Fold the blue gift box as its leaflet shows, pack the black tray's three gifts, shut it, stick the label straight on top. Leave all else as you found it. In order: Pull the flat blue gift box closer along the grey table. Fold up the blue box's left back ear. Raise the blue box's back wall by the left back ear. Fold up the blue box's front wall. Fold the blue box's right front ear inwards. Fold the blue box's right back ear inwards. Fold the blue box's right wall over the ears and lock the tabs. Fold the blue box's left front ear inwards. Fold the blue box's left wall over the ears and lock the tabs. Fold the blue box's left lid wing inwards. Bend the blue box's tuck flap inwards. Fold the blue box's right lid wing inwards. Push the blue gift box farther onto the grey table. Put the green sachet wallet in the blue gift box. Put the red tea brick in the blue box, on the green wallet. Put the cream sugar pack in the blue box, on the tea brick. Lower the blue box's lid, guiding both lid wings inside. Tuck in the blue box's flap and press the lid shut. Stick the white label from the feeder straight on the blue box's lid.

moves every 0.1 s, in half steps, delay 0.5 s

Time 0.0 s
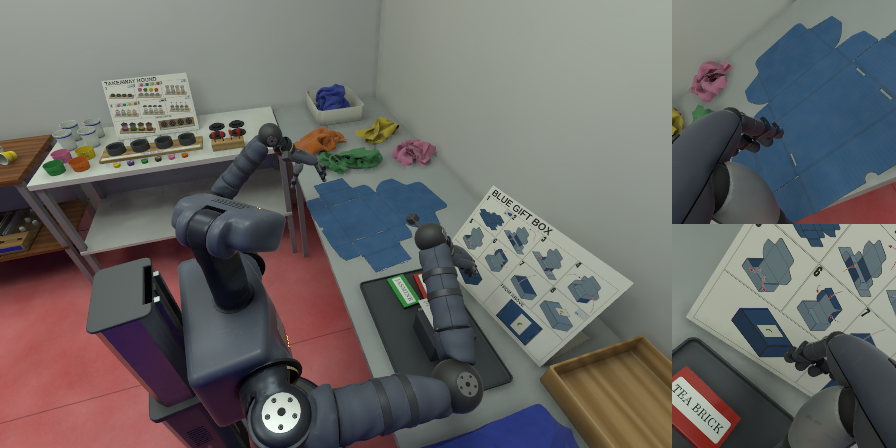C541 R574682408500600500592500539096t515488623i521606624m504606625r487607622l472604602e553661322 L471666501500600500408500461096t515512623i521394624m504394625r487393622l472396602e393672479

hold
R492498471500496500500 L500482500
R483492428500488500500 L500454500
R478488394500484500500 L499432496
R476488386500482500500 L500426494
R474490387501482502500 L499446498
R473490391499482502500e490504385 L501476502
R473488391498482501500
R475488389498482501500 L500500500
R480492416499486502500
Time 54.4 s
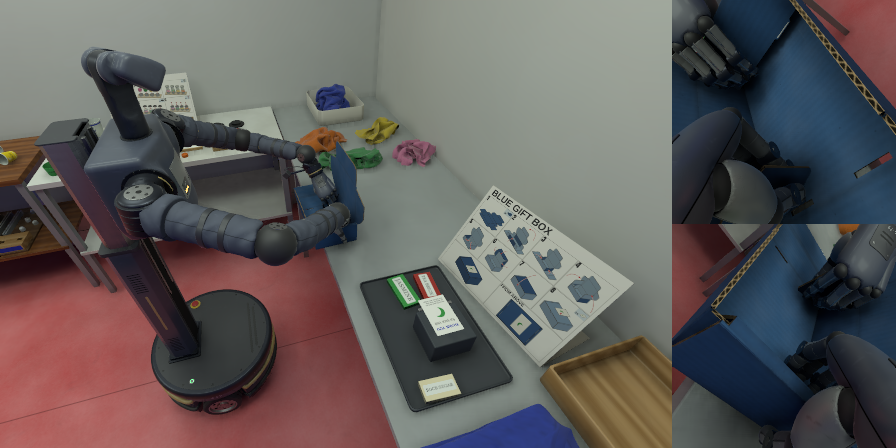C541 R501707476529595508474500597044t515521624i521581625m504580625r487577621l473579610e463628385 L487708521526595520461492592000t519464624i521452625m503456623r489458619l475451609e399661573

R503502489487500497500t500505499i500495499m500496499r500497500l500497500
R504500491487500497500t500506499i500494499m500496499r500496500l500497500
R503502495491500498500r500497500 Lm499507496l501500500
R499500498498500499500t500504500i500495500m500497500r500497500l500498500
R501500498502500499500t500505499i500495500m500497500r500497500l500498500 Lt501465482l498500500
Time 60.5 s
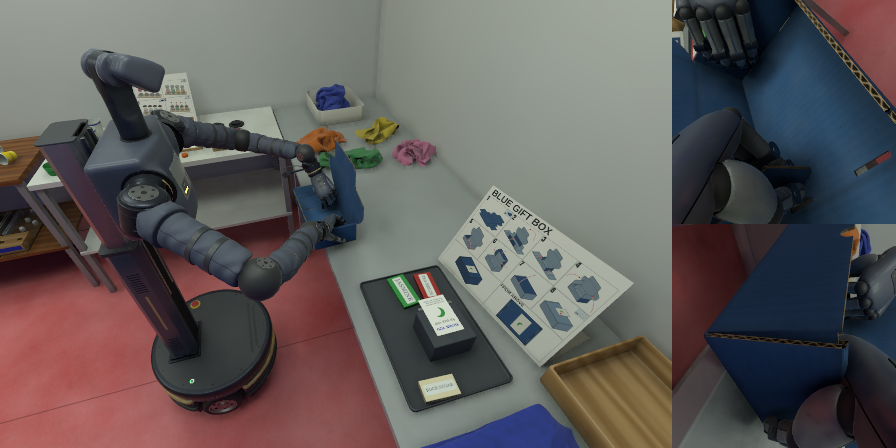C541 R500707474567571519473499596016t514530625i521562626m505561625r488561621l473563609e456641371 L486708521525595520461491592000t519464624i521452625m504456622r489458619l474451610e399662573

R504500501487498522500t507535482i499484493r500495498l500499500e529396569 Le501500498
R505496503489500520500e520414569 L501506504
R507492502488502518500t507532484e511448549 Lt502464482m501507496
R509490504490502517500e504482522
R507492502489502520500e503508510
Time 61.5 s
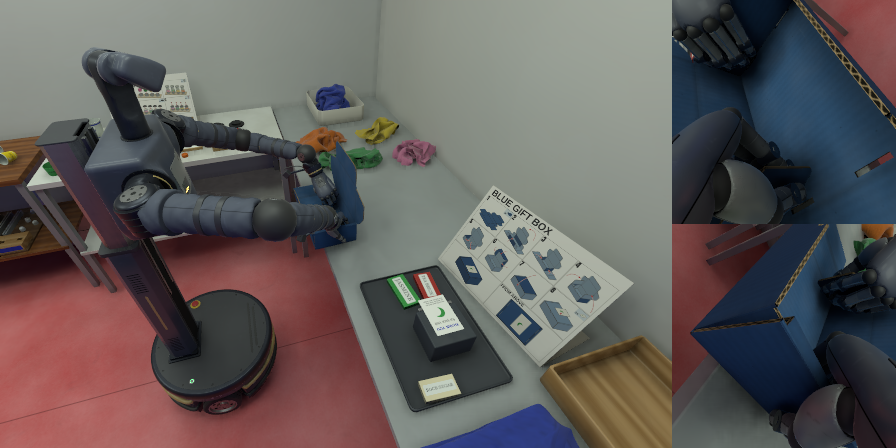C541 R500707472546589504472510595004t512537623i518556624m504556623r487556621l473557609e464614389 L487708521525595520461491592000t519464624i521452625m505456623r489458619l474451610e399661573

hold
R501504498510500489500e494506479
R500510494524498473500t505529487r501497499e491514459 L501508498
R497512495525498471500t502514495i501494498m500497499r500498499e488520454
R493508498517498477500t500499500i500501500m500499500r500499499e490530463
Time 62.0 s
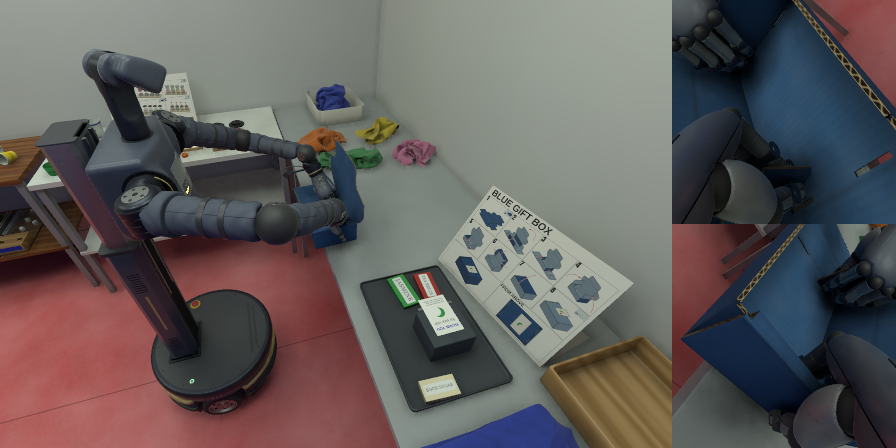C541 R500707472536593498472513595004t513537623i518556624m504556623r487556621l473557609e465617390 L486708521525595520461491591000t519464624i521451625m503456623r489458619l474451609e399662573

R492508500508498481500t500498500i500502500m500501500r500501499l500502500e486552462 Le499508498
R496506501506498482500e481568458
R498506501505500480500r500501500
R499510498508500477500i500499500m500499499
R499516498510498475500t501503499 L501506502
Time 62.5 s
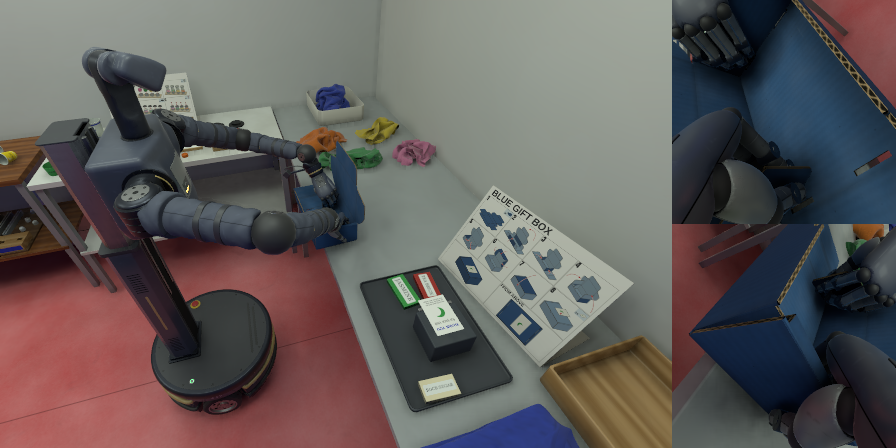C541 R501707472549587510472505596004t513537623i518556624m504557624r487557622l472557609e463619384 L487708521525595520461491592000t519464624i521451625m503456623r489458619l474451609e399661573

R498524494511498480500t501505499
R499532490511498487500t500506498
R501536489510498489500t500509498
R503540489508498492500t500510497
R503540489t500511497
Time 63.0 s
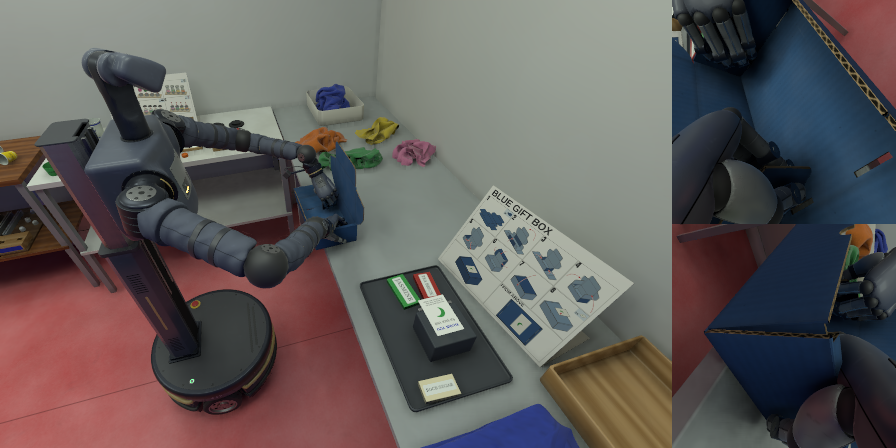C541 R500708473563576516472503596011t513532624i518558624m504557623r487558621l473559609e458636374 L487708521525595520461491592000t519464624i521451625m503456623r489458619l474451609e399662573

Rt501512496 L504510501
Rt502512496
Rt502513496
R504534491506494490500t502506497i500506500m500506501r500507500l500507500 Lt502466483i498520490r499499500l497500500
R505520495496494501500t503496499i500516501m500515502r500512500l500513501e502498501 Lt501468484i498518491m502507495
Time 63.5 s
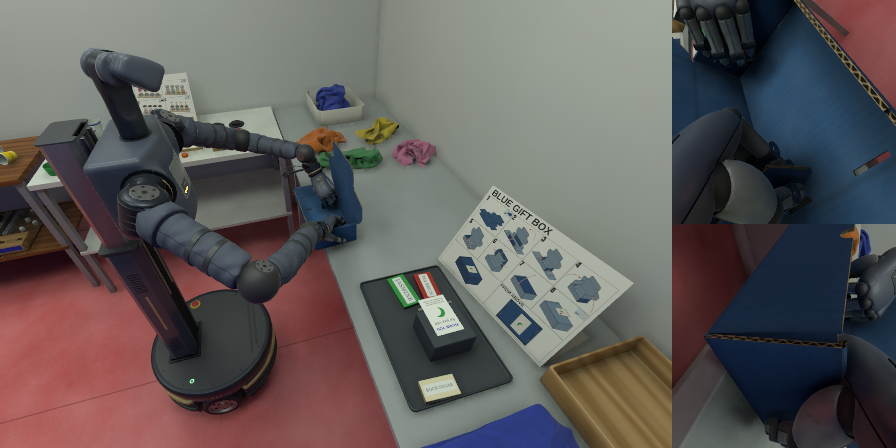C541 R500707473567571520473498596012t512530624i518557624m504557623r487558621l473559609e455642370 L486708521525595520461491592000t519464624i521452625m503456623r489458619l475451609e399662573

R506506498489492511500t505493500i501516501m500516502e522452521 Lt501476490i499514494m502505496
R508498500492494517500t505491501i502511501r500511501l500511500 Lt500492497i500505498m501502499r501500500l499500500
R508494498494496518500t502491501l500507499 Lt500501500i502500500m499500500r501500500l501499500
R506494498495500520500t499494501m500502500 Lt500502500i503498501m497499500r501498500l500497500
R508492500493502520500i501501500e514452531 Lt500502500i501496501m498497500r500497500l500495500
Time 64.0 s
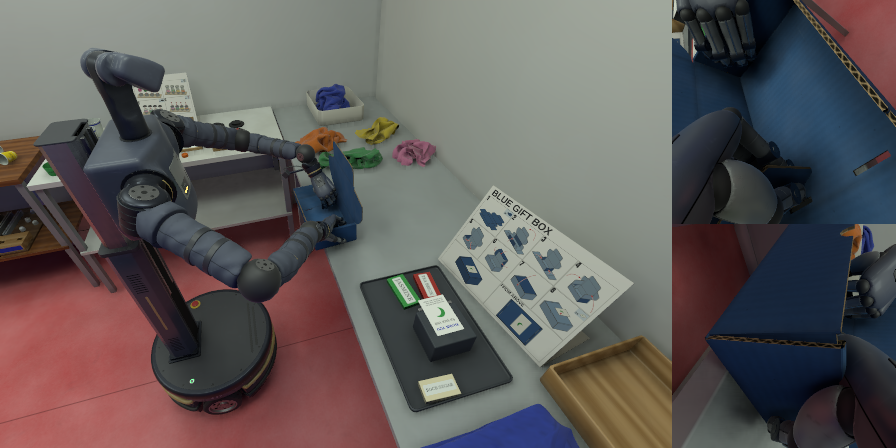C541 R500707473566573518474500597011t511532623i518558624m504558623r487559621l473560609e455641371 L486708521525595520461491592000t519464624i521451625m503456623r489458619l475451609e399662573

R511490501491502529500e507496517 L501504502t500502500i500494501m499495500r500496500l500495500
R508488500488502540500t500499500e503524512 Lt498510500i500481500m499487502r499484503l499485501
R501464502489500544500e503514512 L499502504t496520499i501468498m499478502r498473504l498482501
R494428502491500537500e504482509 L500502508t495524498i500464496m499479502r499471503l498479500
R489418513494502531500e504468515 L496498509t497514499i500470495m500488500r500481500l498485500
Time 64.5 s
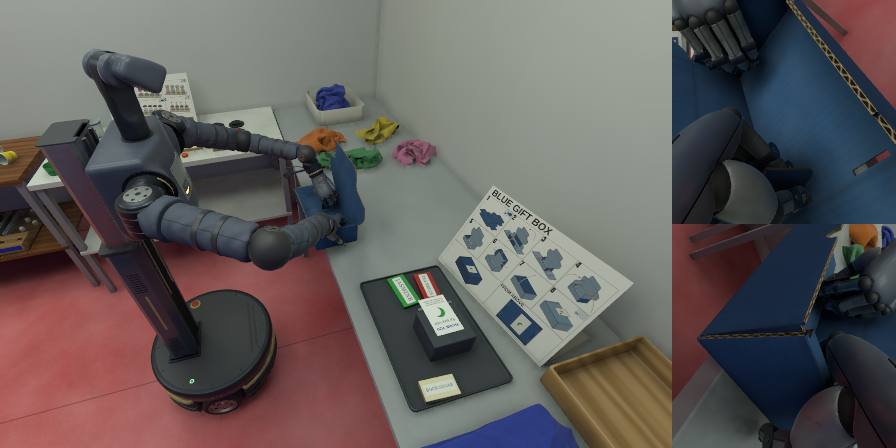C541 R500708472552585512472504596038t516521624i520574625m504574625r487574622l473576609e462623380 L487709521524595520461491592000t519467624i521452625m504455623r489456619l475450609e399662573

R485430531496504526500e508470531 L495492512t499502500i500481497m500490500r500493499l499489499
R482456557499506521500 L493474512t500495501i500498502m502493501r500498499l499494499
R482480579501506518500 L491450515i500509505m502495501l500498499
R484516572502504514500 L484432510t500494500i500510504l500501500
R489554544 L474426505t500496500i500508502
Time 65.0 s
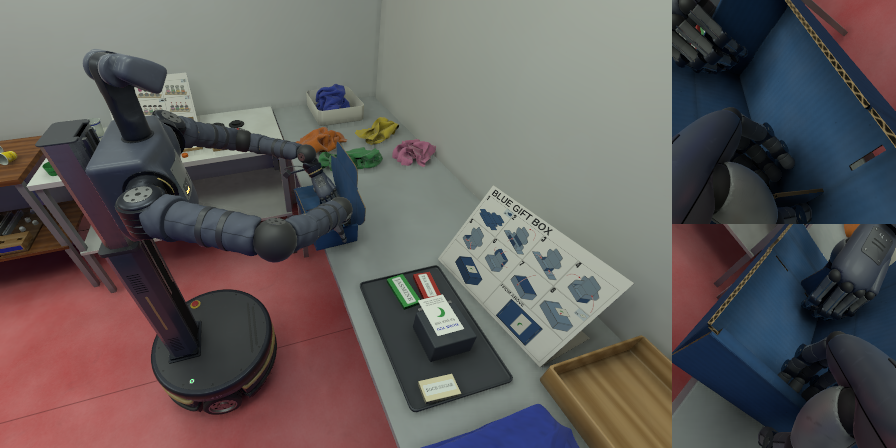C541 R500699472522598503471504596040t515519624i521574625m504574625r487574622l473577609e463622384 L486709522524595520461491592040t516486624i521428623m502433625r487430623l474430610e399662573

R495580514502502501500e501548520 L467434498496490499500i500505500
R500590500e498552515 L460450498487476499500t501494499i500503500m500502499
R499580498e497546513 L455474502482462501500t501487499i500505500m500503499
R498562501 L452490506475452500500t500501500i501500500m500499500
R499536502 L448496507473448499500
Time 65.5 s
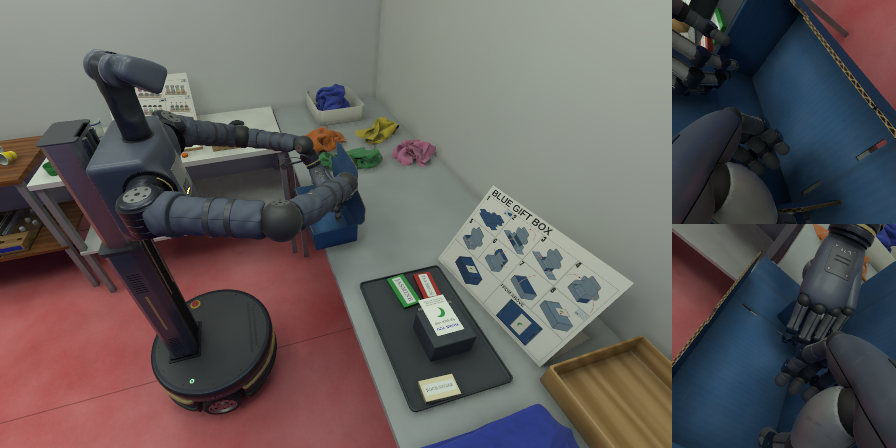C541 R494690487503600501475499597041t515519624i521574625m504574625r487574622l473577609e466621397 L484699525524595520461491592050t515486624i521418625m504423626r488423622l473420609e397658577

L450496507473446499500i500498500
R499526496 L454500506473446501500
Rt500507500i500497500m500499500 L456502505473446501500
Rt500512499i500495500m500498500 L458508505475450500500
R499526496t500515498i500493499m500497499 L462518506477456500500
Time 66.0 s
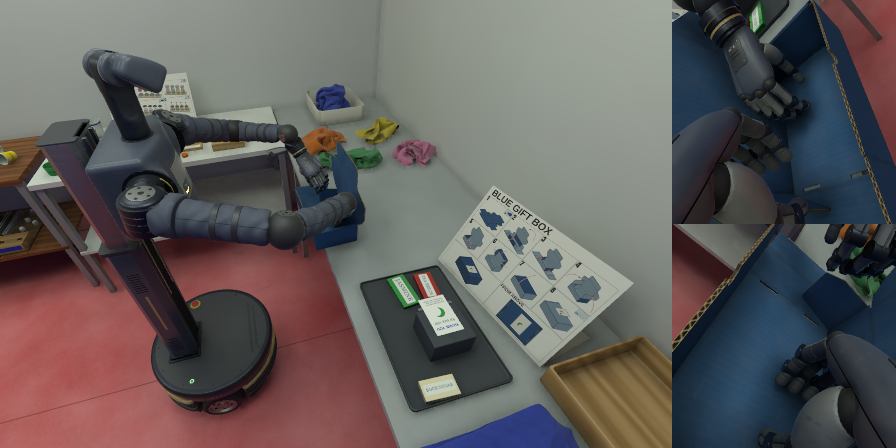C541 R494709489502600503476498597041t516518624i521574625m504574625r487574622l473577609e466632402 L473688525521597513439502579036t516476624i521425625m504425625r488422622l473421609e387656584

L474540505484466500500
Rt500513499i500494499 L490566503492478500500e471524491
Rt500509499i500499500 L500562500498490501500
Rt500506500i500502501m500501501 L503534503
Rt499504500i500503501
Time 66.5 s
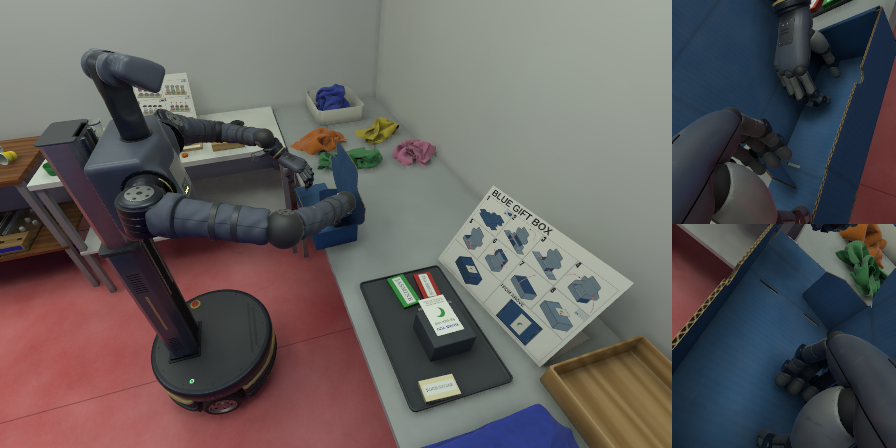C541 R494709489503600502476499597041t516517624i521574625m504574625r487574622l473577609e466632402 L459687526519598499410518539045t515483624i521423625m504423625r488422622l473421609e369660588

Rt499503500i500504501m500502501
hold
Rt499502500i500505501 L504502501
hold
Ri500506501 L506500498
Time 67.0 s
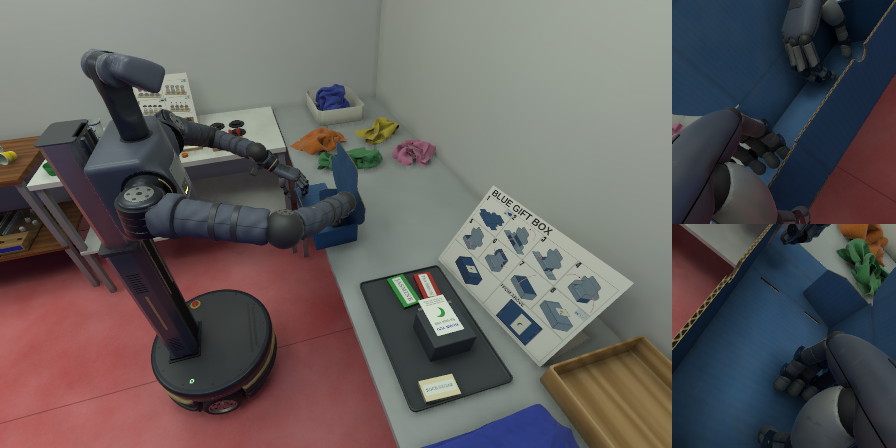C541 R494709489503600501476500597035t516520624i521568624m504572624r487574622l473577609e466632402 L455698526520598495404521521045t515483624i521423625m504423625r488422622l473421609e362664587

Rt499502501
L506502500
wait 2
R499528496t499502500 L530498511496504493500
L557494518493512483500
L570494513491522475500
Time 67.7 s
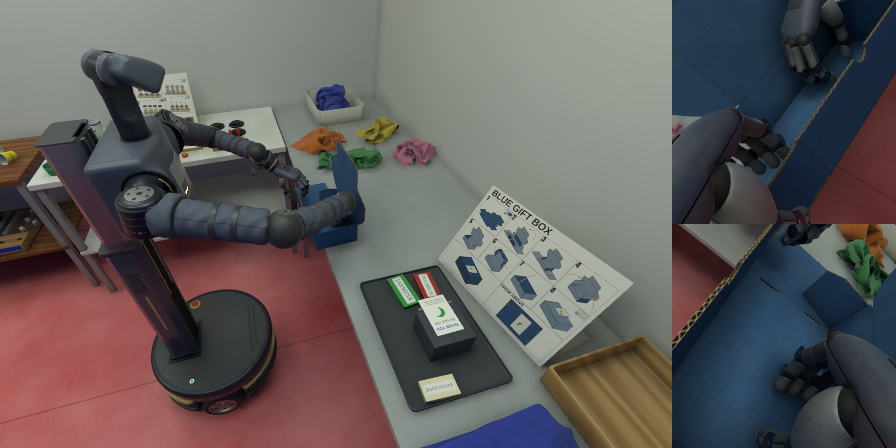C541 R494709489503600501476499597037t516519624i521569625m504573625r487574622l473577609e466632402 L455698526520598495404521521045t515483624i521423625m504423625r488422622l473421609e362664587

L568494499491528473500
Rt499503500 L564498477497528488500
Rt499504500i500502500 L560504459504528509500t500497500
L549512442512528524500
L532516434516528529500
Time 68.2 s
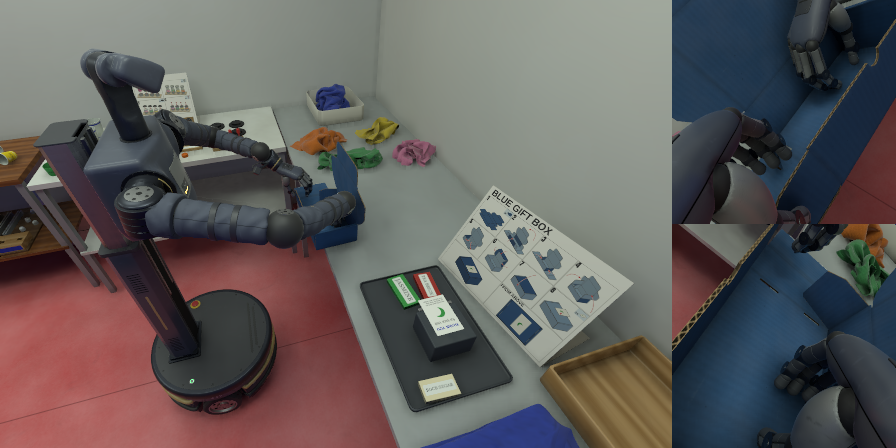C541 R494709489503600501476499597039t516518624i521571625m504573625r487574622l473577609e466632402 L461697528526596492407527524046t515484624i521423625m504423625r488422622l473421609e363664587

Rt499505500i500501500 L510518429518528530500t500497500
R498526499t499506500i500500501m500499500 L495518435520526530500
Rt500507500 L487516450519520524500t501497501
L488510470512512515500t501496500i500503500m500503500r500503500l500502500
Rt500506500i500501500 L502488506498498499500t502494500m500502500
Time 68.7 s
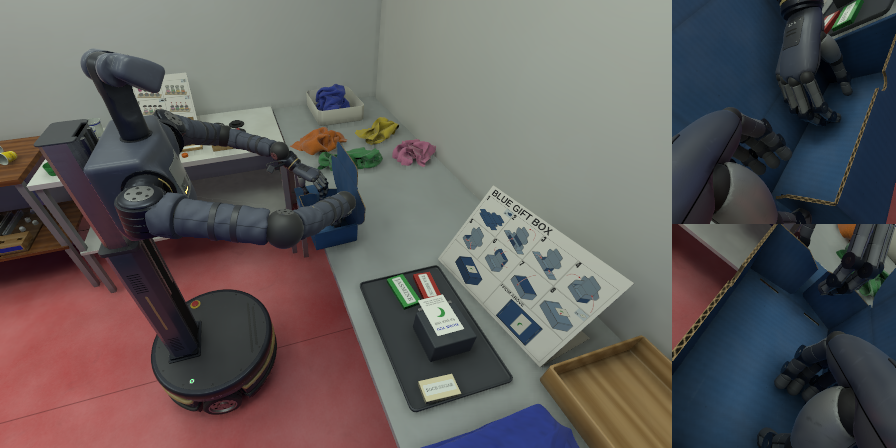C541 R494709489503600501476499597039t516518624i521572625m504573625r487574622l473577609e466632402 L476697520525596485417529547047t515485624i521423625m504423625r488422622l473421609e379662584

Rt499505500m500501500 L515464542488486485500t502487497i500507499m500505499r500505500l500505500
Rt499504500i500501500 L517448556484480479500t502479495i500511498m500507498
Rt499503500 L513442550484478479500t502479494i500512498m500508498r500504500l500505500
Ri500502500 L511450551485474483500t502483495i500510498m500507499
Rt499503500 L513466559484468486500t501492498i500506499m500505500r500502500
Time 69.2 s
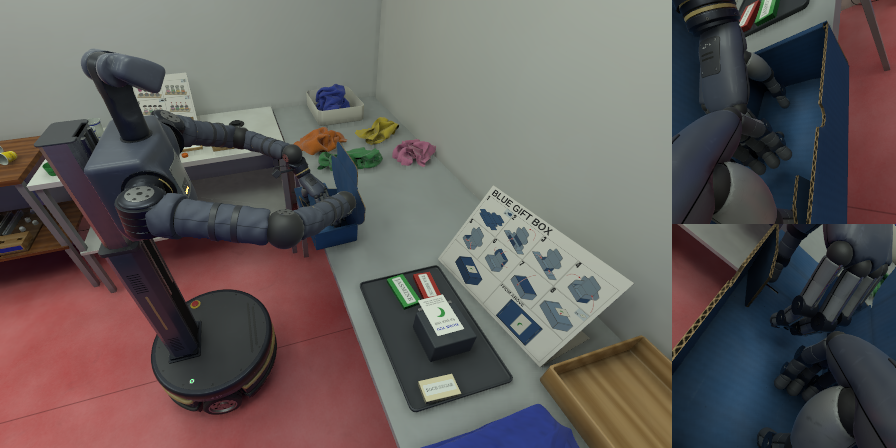C541 R494709489503600502476499597038t516518624i521571625m504573625r487574622l473577609e466632402 L473701505501600499425501566043t514481625i521423625m504423625r488423622l473421609e397660576

L512492569483458492500t498519506i500493503m500498502e446498524
L513510579481450497500i500491503m500496502e448506516
Rt500504500i500501500 L513518581481446497500
Rt500506500i500500501 L514524577482448496500
L511538557487460497500
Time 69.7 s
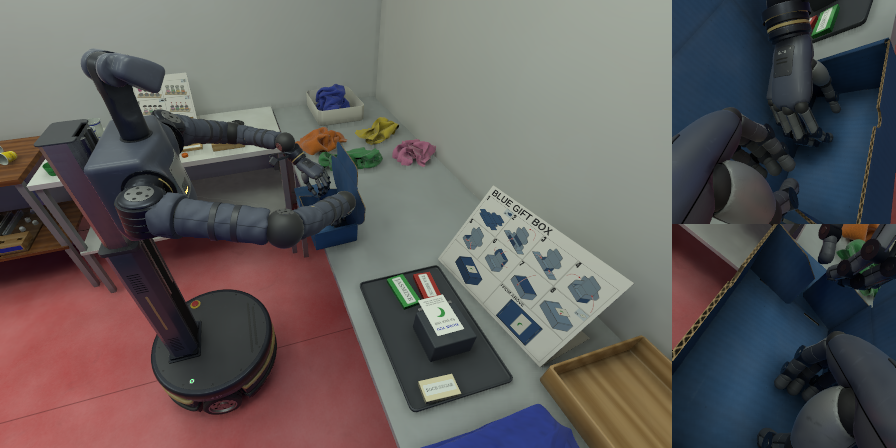C541 R494709489503600501476499597039t516518624i521571625m504574625r487574622l473577609e466632402 L477688517518598488416522550006t517457619i521438623m504433623r488429622l473428609e386658583

Rm500499500 L507552533492472500500t500499500i500501500m500501500r500501500l500501500
L499554502499484502500t500499500
Rt500505500i500501500m499500500 L492544477505490505500t500497500i500504500m500504500r500504500l500504500
Rt500504500i500502500m500501500 L495526450512486505500t501493498i500503499m500502499l500503500
L503512433516478504500t500496500i500504500m500503500r500503500l500503500
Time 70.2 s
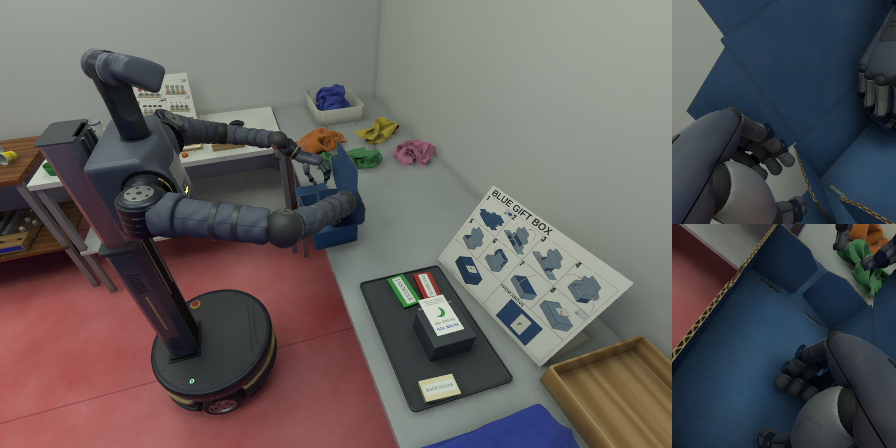C541 R494709489503600501476500597039t516518624i521572625m504574625r487574622l473577609e466632402 L479688536530594482405532506029t515475625i521431626m504431625r488430622l473428609e373661587

Rt499503500 L515504430516470492500t500495499i500503500m500501500r500504500l500503500
L526506435519464476500t501490497i500506498m500503499r500505500l500505500e541572413
Ri500502500 L538506440517468469500t502480493i500511497m500506498l500505500e536564410
L545506445513476470500t503476491i500513496m500508498r500504500l500504500e533550415
R501526496 L545504457510486477500t502483493m500506498
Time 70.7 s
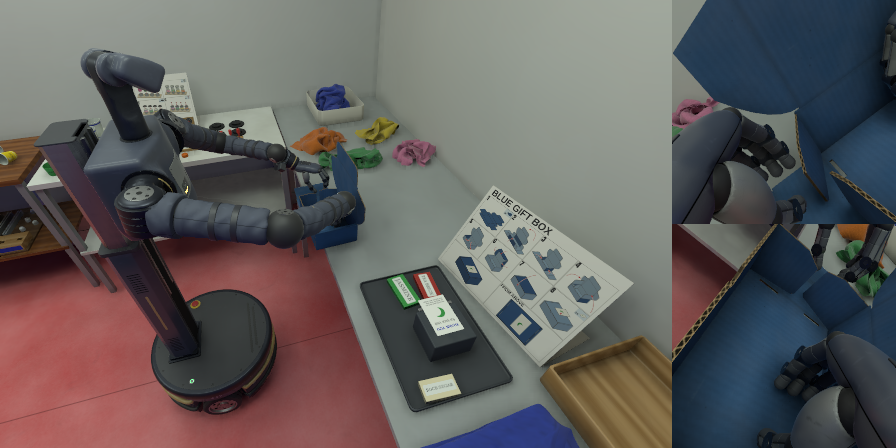C541 R494709489503600502476499597039t516518624i521571625m504573625r487574622l473577609e466632402 L478699535532594488405530489024t515472624i521434625m504434625r488433622l473431609e372670581

Rt500505500i500501500 L539500477507492486500i500507498m500504499r500501500
Rt500506500m500499500 L526478512500500500500t501492497m500503500r500499500l500499500
Rt500506500i500499500 L508454537493508514500t501494498l500499500
L486434547492516523500t501499500i499504499m500499501
L466428544492518525500t500510504i500497501m500494502r500497500l500497500e499444575
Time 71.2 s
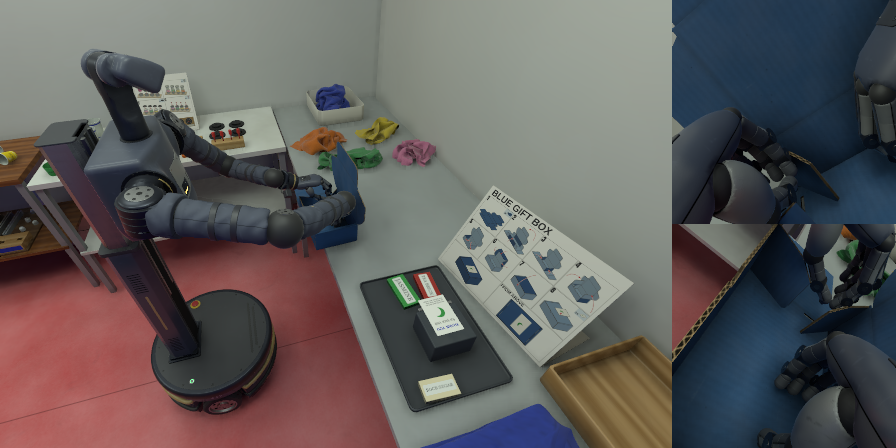C541 R494709489503600501476499597040t516518624i521572625m504574625r487574622l473577609e466632402 L485699520549586511419550469000t516454619i521444623m504440623r488439622l473437609e382687559

R498526499t499504500 L443442544495518514500t499519505i500492501m500491502r500495500l500495500
Ri500500501m500501500 L425464547502514501500t499516504i500493501m500494501r500497500l500497500
Rt499503500i500501500 L411490548508510490500t499514502i500491501m500493501r500494500l500495500
L410506551511508480500t500506501i500496501m500497501r500498500l500498500
Rt499503500 L412528550510506475500t500508500i500493500m500493500r500494500l500494500
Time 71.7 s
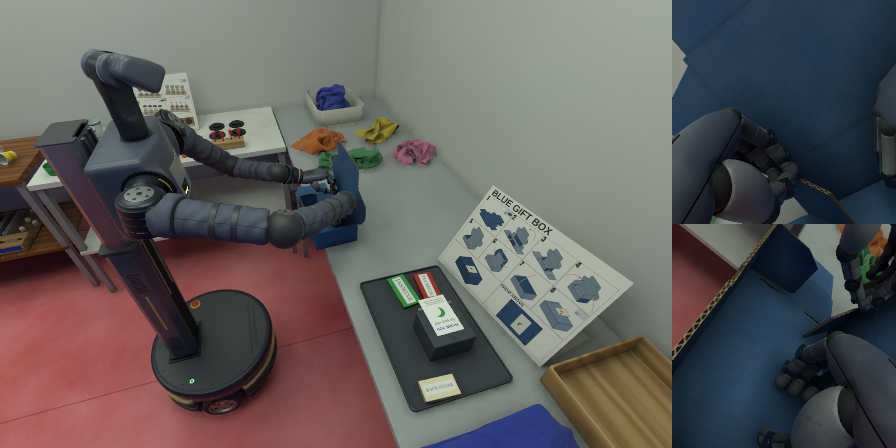C541 R494709489503600501476500597039t516519624i521572625m504573625r487574622l473577609e466632402 L489690523547588509417547471000t516452619i521444624m504444623r488439622l473437609e386683561

L418544549509504471500t500503500i500497500m500497500r500498500l500497500
Rt500506500i500500501m500499500 L427558546506502469500t500507500i500494500m500494500r500494500l500493500e363466513
Rt500507500i500499501 L435564542507500471500m500496500
R499526496i500499500 L458550528504500482500
Rt500506500 L484526510
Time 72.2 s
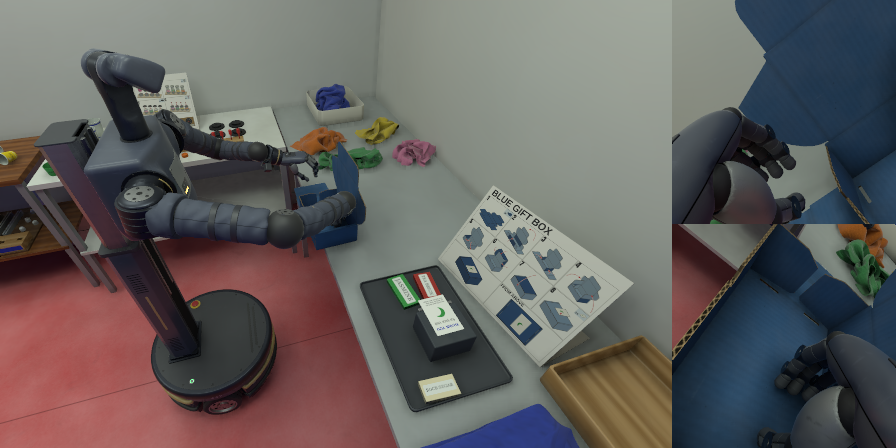C541 R494709489503600501476499597039t516518624i521572625m504574625r487574622l473577609e466632402 L468681535550587507415550483024t515472624i521434625m504434625r488433622l473431609e365673580

R499528498t500505500i500501500 L501510504499500498500
Rt500503500m500501500
Rt499503500
Rt499502500
L504502501501500502500
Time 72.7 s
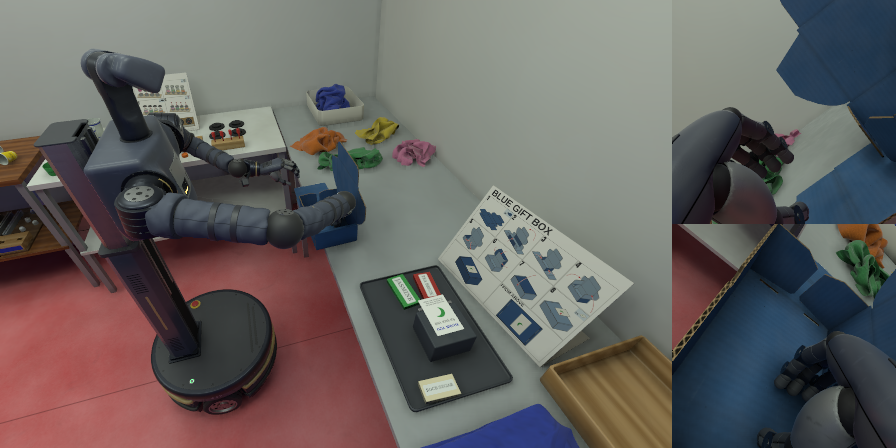C541 R494709489503600502476499597039t516518624i520572625m504573625r487574622l473577609e466632402 L450693545569571511430570488038t515480624i521427626m504427625r487426622l473424609e333666583

Ri501503500 L503514505501498498500t500503500i500497500m500497500r500497500l500498500
Rt499502500 L498544515503490489500
L491572521504484482500t500505500i500495500m500495500r500495500l500495500
Rt499505500i500500501 L490582523505482480500e467562428
Rt499509499i500499500m500499499 L500572523506486482500t500505500i500495500m500495500r500494500l500495500
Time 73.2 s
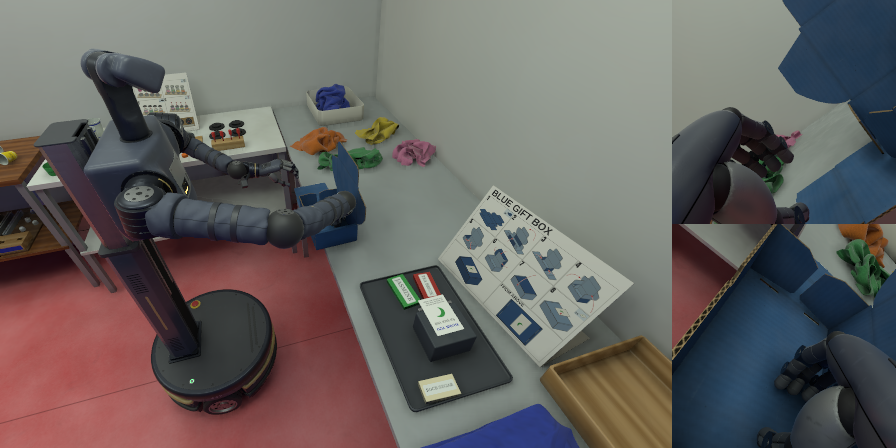C541 R494709489503600501476499597039t516518624i520571625m504574625r487574622l473577609e466632402 L449694546570571511430571488039t515480624i521427626m504426625r487426622l473423609e332667582

R499526496i500498500m500498500 L528546520503492489500i500496500r500496500
Ri500499500m500499500 L551514520501496496500t500505500i500495500m500495500r500495500l499495500
Rt500508499 L555488519i500496500m500496500l500497500
R498526499t499506500i500499500 L544468517499498502500t501505500i500495500m500495500r500495500l500495500
Rt499505500m500501500 L530440511497498505500t501504500i500496500m500496500l500498500
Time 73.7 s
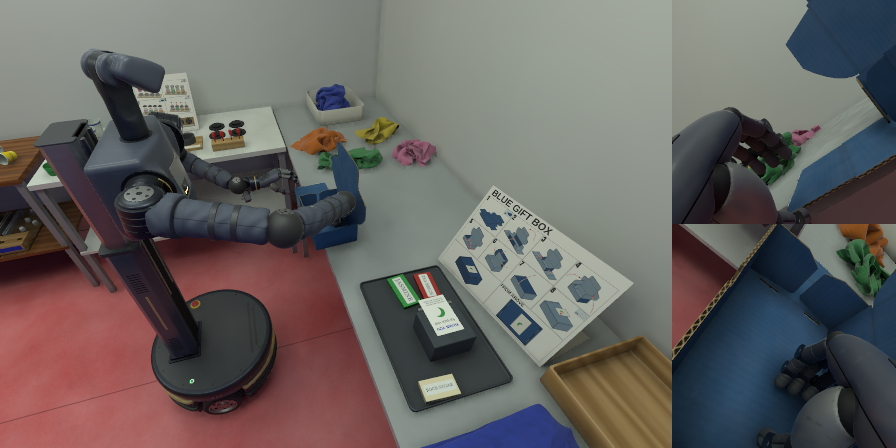C541 R494709489503600501476499597040t516518624i521572625m504574625r487574622l473577609e466632402 L447707551577561521442579483049t515485624i521422626m504421625r487421622l473418609e326677571

L517422502498496509500t500504500i500496500m500496500r500496500l500497500e521480534
Rt499504500i500500501 L514416492499492511500t500502500i500498500m500498500e530480536
Rt499505500 L516422481497490511500t500497500i500501500m500501500r500505500l500505500e541490522
L519430468495488512500t500489500i500504500m500503500r500507500l500506500e552508503
Ri500501500 L518438460496486509500t501481500i500508500m500505500e564528483
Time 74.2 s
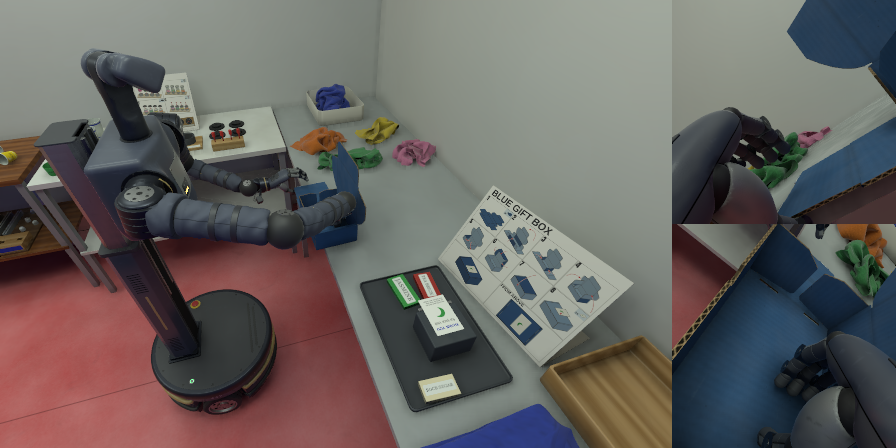C541 R494709489503600502476499597039t516519624i521572625m504572625r487574622l473577609e466632402 L458706555578558524445581482063t515492624i521414626m504414625r487414622l473411609e332684567

Rt499504500i500502500 L520446449496484509500t501473497i500512499m500507499
R499528496 L524456442496484509500t502477497i500510499
L529466437496484507500t500510500i500497500m500499500r500498500l500497500
L532484434497486505500t500521502m500497501
L535512435499494504500t500525502e558528437
